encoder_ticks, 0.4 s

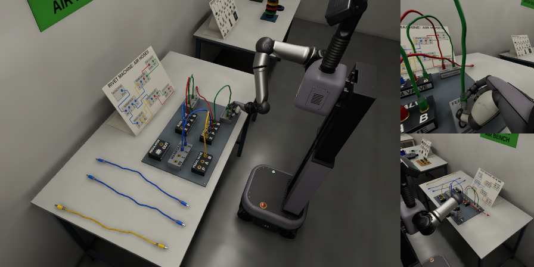R joints 103 -8 41 117 34 89 34, 433 77 65, 60 49 -63, 65 -76 2, 4, tips 14 26 91, 16 47 92, 6 38 52, -9 37 47. Torso joints 825. Base. Camera 183 1124 1118, 23 -61 -76, -92 -40 4
3215,1956,2510,3382,2439,3057,2436,4,14,26,91,16,47,92,6,38,52,-9,37,47,825,0,0,2048

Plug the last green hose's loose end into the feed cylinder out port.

3200,1948,2500,3367,2436,3055,2437,0,19,52,72,21,24,72,6,38,52,-9,37,47,825,0,0,2048
